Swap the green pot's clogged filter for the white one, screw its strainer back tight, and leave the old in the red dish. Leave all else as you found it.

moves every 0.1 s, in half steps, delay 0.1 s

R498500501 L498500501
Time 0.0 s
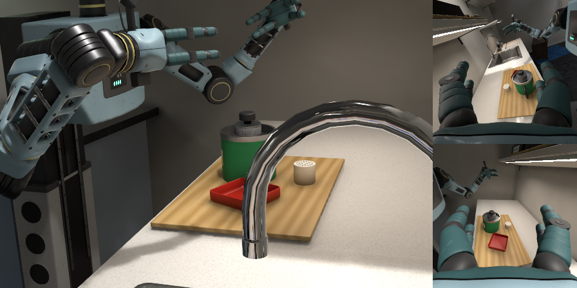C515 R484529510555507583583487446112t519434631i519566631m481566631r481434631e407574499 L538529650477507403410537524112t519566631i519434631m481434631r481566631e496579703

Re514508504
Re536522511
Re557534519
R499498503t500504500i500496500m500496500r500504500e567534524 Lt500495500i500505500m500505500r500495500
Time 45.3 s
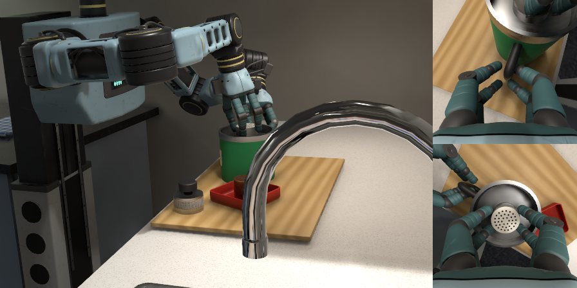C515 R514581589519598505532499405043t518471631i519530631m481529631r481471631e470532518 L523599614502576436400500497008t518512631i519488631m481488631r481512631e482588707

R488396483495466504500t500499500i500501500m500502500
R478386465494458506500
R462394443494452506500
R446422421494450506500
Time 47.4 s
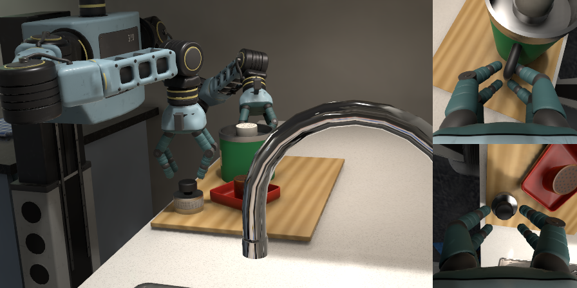C515 R483592541500600500599500485045t518470631i519531631m481531631r481469631e425541490 L523598614502576436400500497008t518512631i519488631m481488631r481512631e482588707

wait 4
R499500503
hold
hold
hold
R499510503498500501500t500505500i500495500m500495500r500504500
R497522503
R497532503t500505500i500495500m500495500r500504500
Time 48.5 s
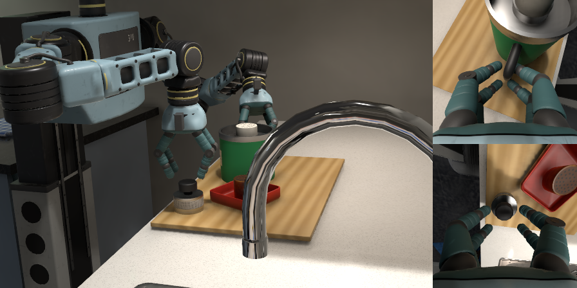C515 R483593541500600500599500485040t518472631i519529631m481529631r481471631e426541490 L523598614502576436400500497008t518512631i519488631m481488631r481512631e482588707

R496536501t500505500i500495500m500495500r500504500
R496530501t500505500i500495500m500495500r500504500
R498522501t500505500i500495500m500495500r500504500
Rt500504500i500495500m500495500r500504500
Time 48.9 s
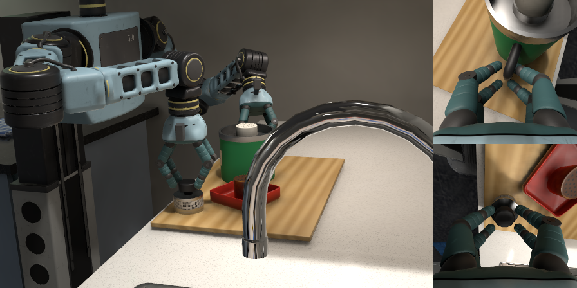C515 R482598542499600500599501485028t518478631i519523631m481523631r481476631e426543490 L523598614502576436400500497008t518512631i519488631m481488631r481512631e482588707

Rt500504500i500495500m500495500r500504500
Rt500504500i500495500m500495500r500504500
Rt500499500i500495500m500495500r500504500
R498500501t500499500i500495500m500495500r500504500
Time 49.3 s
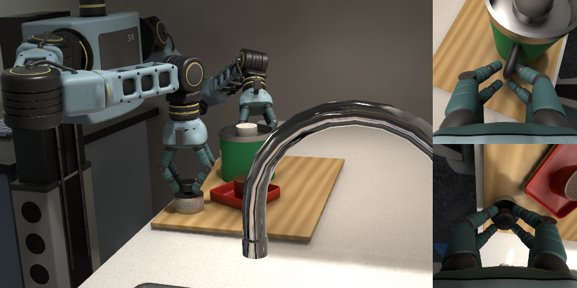C515 R483599542500600500599500485019t518483631i519518631m481518631r481480631e426543490 L523598614502576436400500497008t518512631i519488631m481488631r481512631e482588707

Ri500495500m500500499r500504501
Rt500504499i500495498m500494498r500505499
R496500501t500513495i500482492m500481492r500518493
Rt500521491i500471484m500469484r500529484
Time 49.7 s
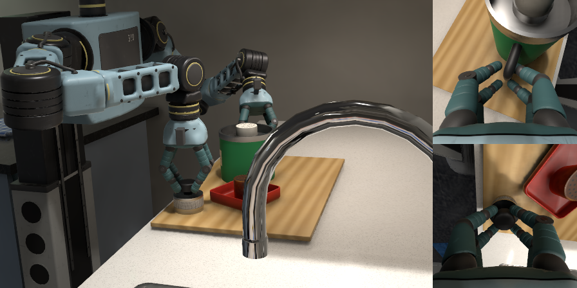C515 R483599542500600500599500485016t518482631i519515631m481516631r481482631e426543490 L523598614502576436400500497008t518512631i519488631m481488631r481512631e482588707

R498496501t500516493i500476488m500476488r500524488
R499474503500494500500t500513494i500479489m500479489r500522489
R503446508500486500500t499513495r500521490
R512414521500472500500
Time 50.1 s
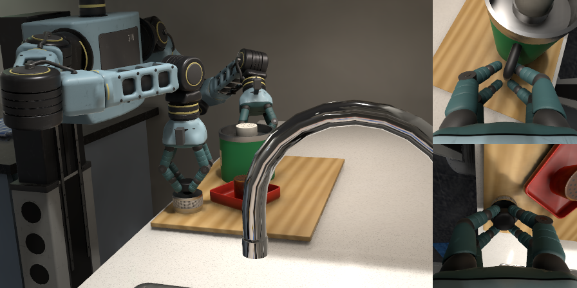C515 R483598542500600500599500486011t519485629i519513630m481513630r481484630e426542490 L523598613502577436400500497008t518512631i519488631m481488631r481512631e482588707

R521396537500464500500t499512495e556464510
R536390557500458500500t499515494i500476487m500476487r500525487
R546394573500456500500t499517493i500473485m500473485r500528485
R554406585500454500500t499519491i500470482m500470482r500530482
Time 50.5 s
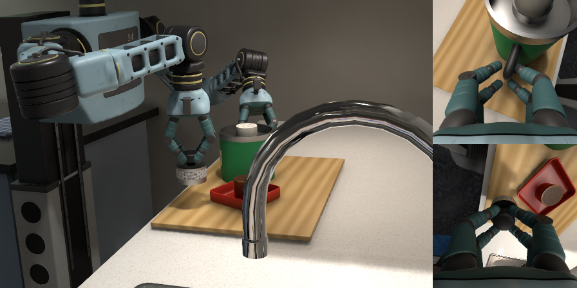C515 R487581548500600500600500506011t519485630i519513630m481513630r481484630e438536493 L523598613502577436400500497008t518512631i519488631m481488631r481512631e482587707

R560416594500454500500
R563430603500454500500e612456574
R567442608500454500500r500530483e602444583
R570456611500454500500e592446591
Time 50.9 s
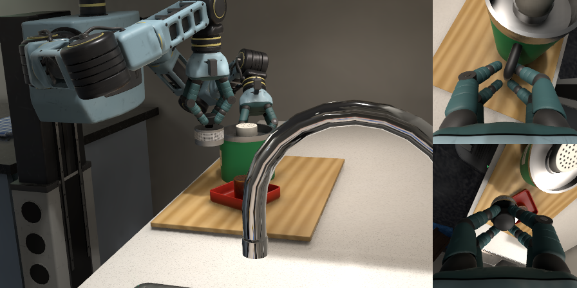C515 R497567563499600499595501532010t519486629i519512630m481512630r481485630e457529505 L523599614502577436400500497008t518512631i519488631m481488631r481512631e482588707

R572468611501454497500
R569490608501456497500
R560510596501460497500
R543526570501468497500
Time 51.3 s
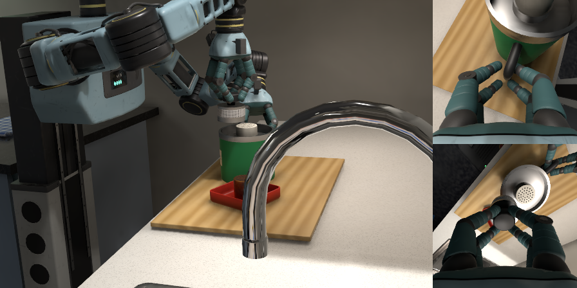C515 R509563582499600499583502556010t519486629i519512630m481513630r481485630e471524521 L523599614502577436400500497008t518512631i519488631m481488631r481512631e482588707

R524534540501478497500
R510526516
hold
hold
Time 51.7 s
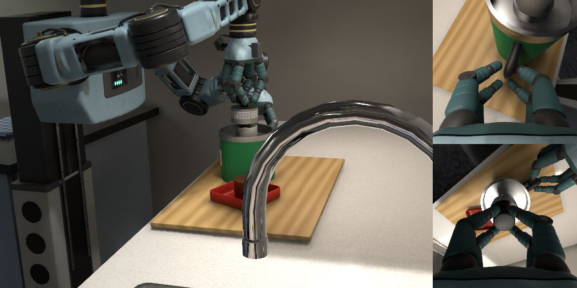C515 R514567589499600499575501566010t519486629i519512630m481512630r481485630e474526526 L523599614502576436400500497008t518512631i519488631m481488631r481512631e482588707

hold
R497500499
hold
hold
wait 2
